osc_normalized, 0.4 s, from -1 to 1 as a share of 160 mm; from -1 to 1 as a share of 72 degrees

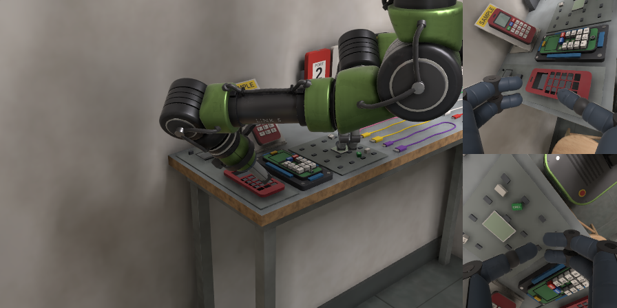R 368 -28 40, 3 -2 -100, -79 61 -4, 6, tips 0 -11 127, 12 12 128, -12 12 129. L 396 221 84, 55 -66 -52, -80 -24 -54, 40, tips 0 29 130, 12 -28 131, -12 -28 131. Base. Camera -349 811 534, 72 -54 -42, -61 -79 -3

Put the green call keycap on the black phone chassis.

[0.007, -0.178, -0.068, -0.006, -0.003, -0.077, 0.80, 0.000, -0.018, 0.014, 0.000, 0.013, 0.015, 0.000, 0.014, 0.008, 0.000, 0.000, 0.000, 0.000, 0.000, 0.000, 0.36, 0.000, 0.000, 0.000, 0.000, 0.000, 0.000, 0.000, 0.000, 0.000, 0.000, 0.000, 0.000]
